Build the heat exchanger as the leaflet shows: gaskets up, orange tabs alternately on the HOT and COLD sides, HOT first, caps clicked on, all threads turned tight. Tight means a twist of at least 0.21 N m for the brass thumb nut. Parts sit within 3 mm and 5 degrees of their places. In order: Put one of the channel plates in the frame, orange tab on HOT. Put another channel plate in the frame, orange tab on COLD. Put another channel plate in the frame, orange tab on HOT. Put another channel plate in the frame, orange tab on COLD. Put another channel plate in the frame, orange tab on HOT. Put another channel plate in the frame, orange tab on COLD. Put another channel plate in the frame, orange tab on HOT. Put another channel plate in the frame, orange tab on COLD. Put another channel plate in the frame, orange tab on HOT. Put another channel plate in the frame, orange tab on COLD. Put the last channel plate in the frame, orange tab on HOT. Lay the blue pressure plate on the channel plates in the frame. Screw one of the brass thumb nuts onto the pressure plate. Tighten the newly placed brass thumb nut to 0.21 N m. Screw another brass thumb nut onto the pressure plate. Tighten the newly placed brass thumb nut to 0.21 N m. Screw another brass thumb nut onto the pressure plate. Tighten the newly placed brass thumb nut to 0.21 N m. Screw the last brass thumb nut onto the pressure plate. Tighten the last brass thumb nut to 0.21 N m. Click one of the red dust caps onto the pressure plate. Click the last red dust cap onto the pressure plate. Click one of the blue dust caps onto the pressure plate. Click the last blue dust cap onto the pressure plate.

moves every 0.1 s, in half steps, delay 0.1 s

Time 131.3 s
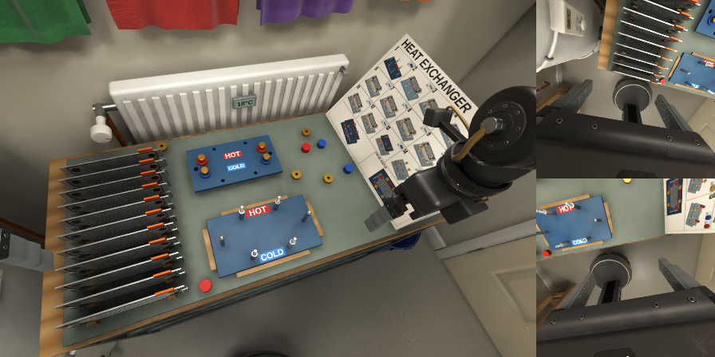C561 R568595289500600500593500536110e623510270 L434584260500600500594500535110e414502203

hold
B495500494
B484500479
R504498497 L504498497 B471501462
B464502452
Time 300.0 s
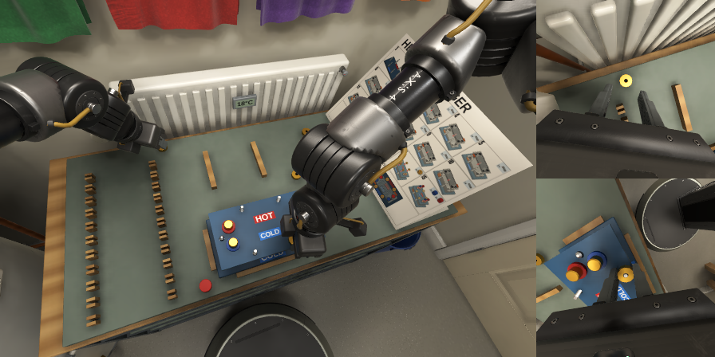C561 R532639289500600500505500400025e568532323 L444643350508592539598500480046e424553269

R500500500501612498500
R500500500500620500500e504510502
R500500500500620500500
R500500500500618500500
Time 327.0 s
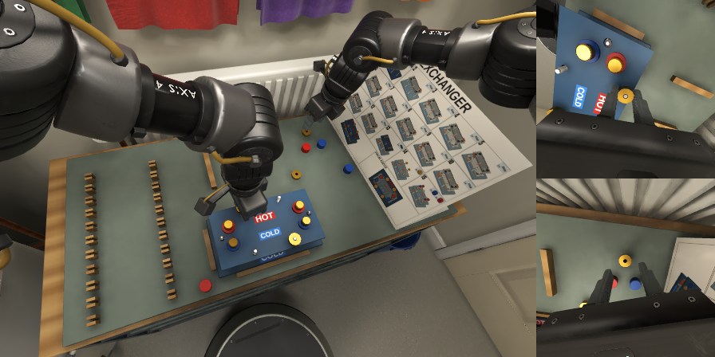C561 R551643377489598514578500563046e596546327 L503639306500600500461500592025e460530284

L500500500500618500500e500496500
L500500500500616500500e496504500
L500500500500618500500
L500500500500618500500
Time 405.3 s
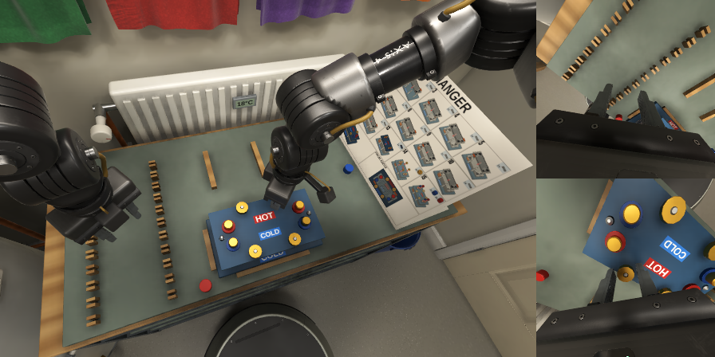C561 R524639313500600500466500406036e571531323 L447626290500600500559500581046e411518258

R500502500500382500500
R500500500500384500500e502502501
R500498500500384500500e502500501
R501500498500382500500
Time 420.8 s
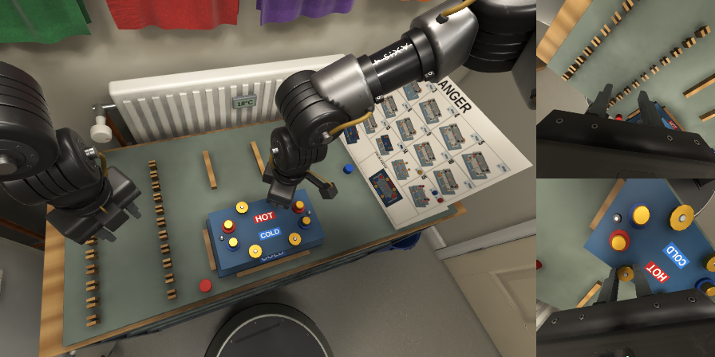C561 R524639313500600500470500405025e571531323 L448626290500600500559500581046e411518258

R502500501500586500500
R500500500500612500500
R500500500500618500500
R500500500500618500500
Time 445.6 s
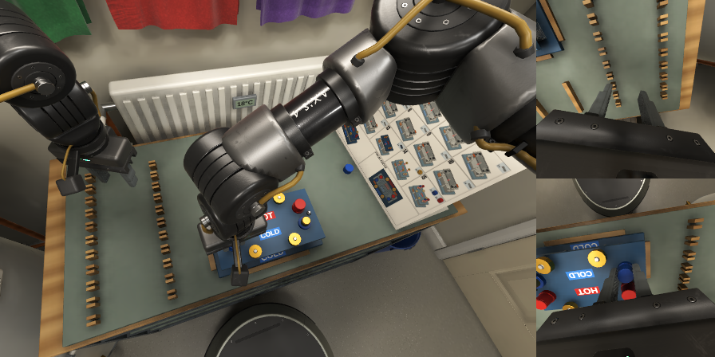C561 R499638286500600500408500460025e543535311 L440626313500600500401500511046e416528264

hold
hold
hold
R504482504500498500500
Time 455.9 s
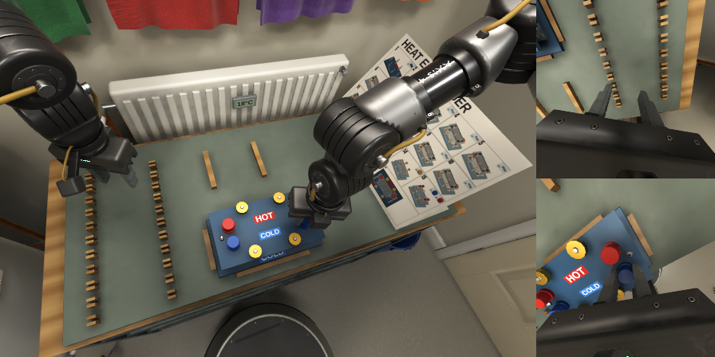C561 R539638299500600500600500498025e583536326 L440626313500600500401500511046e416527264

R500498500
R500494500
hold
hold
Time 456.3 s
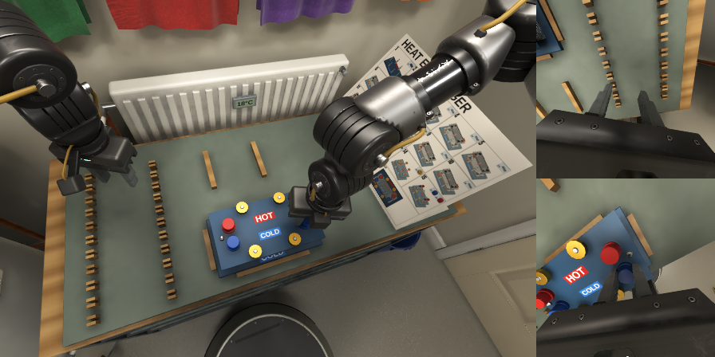C561 R539638299500600500600500498025e583536326 L439626313500600500401500511046e416527264

hold
hold
R498494499500500500511
hold
hold
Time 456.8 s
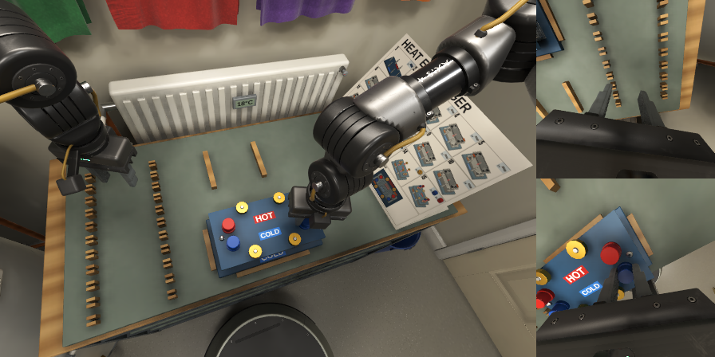C561 R539638299500600500600500498025e583536326 L440626313500600500401500511046e416527264

hold
R504482500500502500500
R510448503
R532428507500508500500
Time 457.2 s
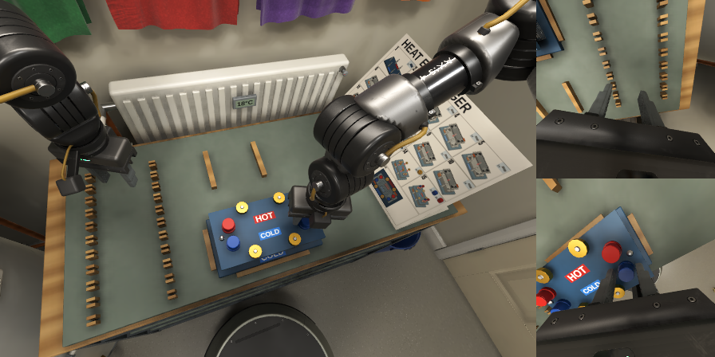C561 R539636299500600500600500498036e583534326 L439626313500600500401500511046e416527264

R565432513500516500500
R592444517498522499524
R603450523498524499500e617452494
R582462519500518500500
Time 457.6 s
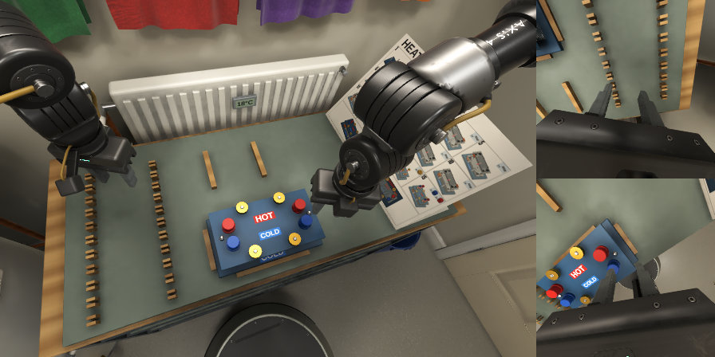C561 R549623301500600500599500488036e596524326 L439626313500600500401500511046e416527264

R545480509500510500500
hold
hold
hold
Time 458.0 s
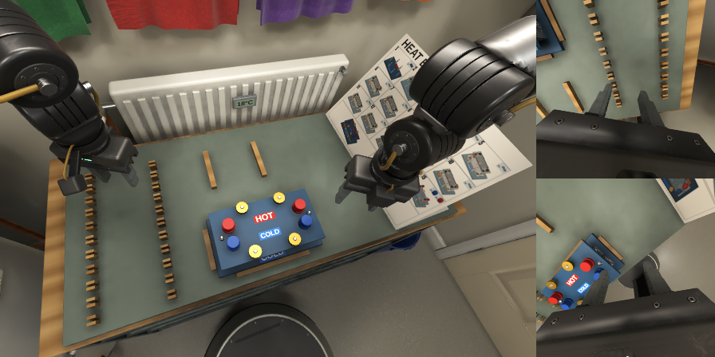C561 R561618304499600500598500480060e609519325 L440626313500600500401500511046e416527264

hold
hold
hold
hold
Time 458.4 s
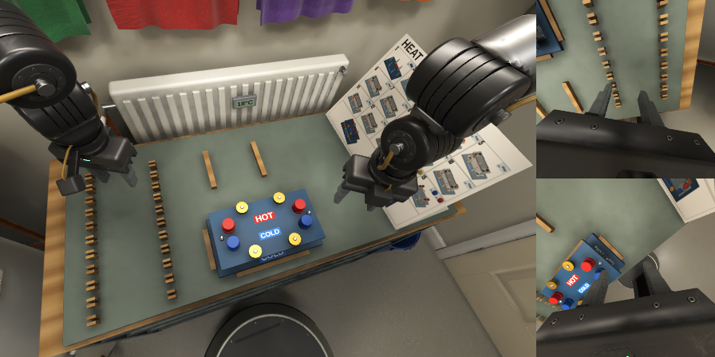C561 R560618304500600500598500480060e608519325 L440626313500600500401500511046e416527264

hold
hold
hold
hold
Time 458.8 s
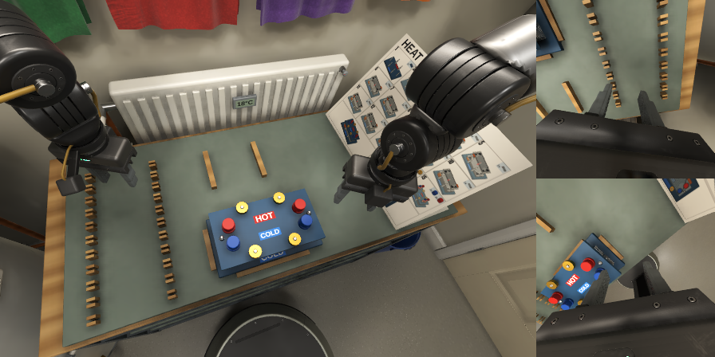C561 R560618304500600500598500480060e608519325 L439626313500600500401500511046e416527264

hold
hold
hold
hold
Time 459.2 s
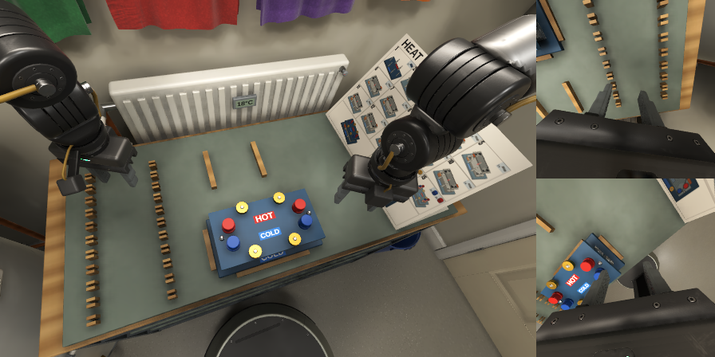C561 R560618304500600500598500480060e608519325 L440626313500600500401500511046e416527264

hold
hold
hold
hold
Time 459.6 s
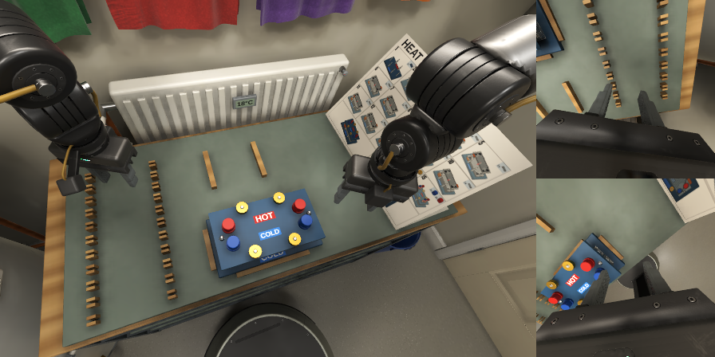C561 R560618304500600500598500480060e608519325 L440626313500600500401500511046e416527264

done
